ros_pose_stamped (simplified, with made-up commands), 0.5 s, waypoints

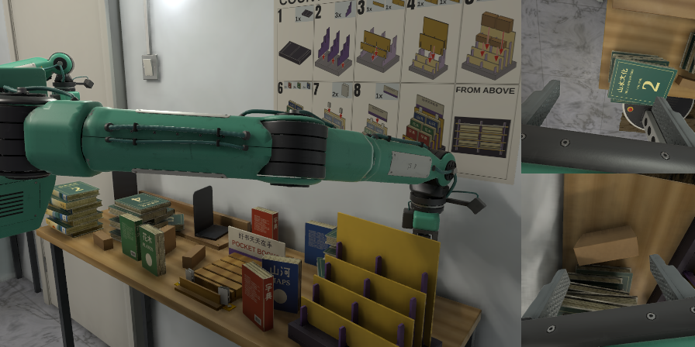R 686 -620 885, 0 1 -100, -92 -39 0, 95. L 442 490 1096, 1 0 -100, 0 -100 0, 110. Base. Camera -147 -945 1283, 70 67 -24, 69 -73 -1
right_pose: {position: {x: 0.6864, y: -0.6200, z: 0.8846}, orientation: {x: -0.832, y: 0.554, z: 0.003, w: 0.003}}
right_gripper: {position: 0.0952}
left_pose: {position: {x: 0.4421, y: 0.4902, z: 1.0963}, orientation: {x: 1.000, y: 0.000, z: 0.005, w: 0.001}}
left_gripper: {position: 0.1100}
base: {forward: 0.0000, left: 0.0000, turn_left: 0.000}

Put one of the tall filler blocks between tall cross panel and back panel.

right_pose: {position: {x: 0.6855, y: -0.6179, z: 0.8558}, orientation: {x: -0.835, y: 0.551, z: 0.003, w: 0.002}}
left_pose: {position: {x: 0.4422, y: 0.4902, z: 1.0961}, orientation: {x: 1.000, y: 0.000, z: 0.005, w: 0.000}}
base: {forward: 0.0002, left: -0.0001, turn_left: 0.000}
